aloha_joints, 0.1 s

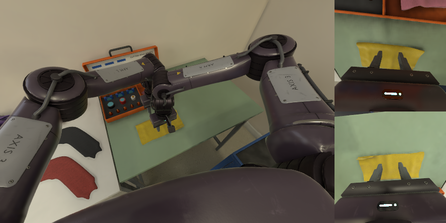R joints 94 29 -110 107 -70 -5 157, 428 -87 74, 5 1 -100, -18 98 0, 46. L joints 92 -12 -116 50 -72 21 -15, 533 -68 75, -6 0 -100, 18 -98 -1, 46. Torso joints 738. Base. Head -16 54. Camera 126 -21 639, 56 -16 -82, -27 -96 0
[1.607, -0.212, -2.023, 0.870, -1.250, 0.367, -0.270, 0.42, 1.636, 0.499, -1.921, 1.874, -1.226, -0.087, 2.744, 0.41, 0.738, 0.000, 0.000, 0.000, -0.278, 0.949]

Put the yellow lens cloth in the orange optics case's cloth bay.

[1.506, -0.211, -1.949, 0.811, -1.278, 0.248, -0.331, 0.42, 1.583, 0.484, -1.957, 1.834, -1.175, -0.135, 2.716, 0.41, 0.739, 0.000, 0.000, 0.000, -0.280, 0.949]
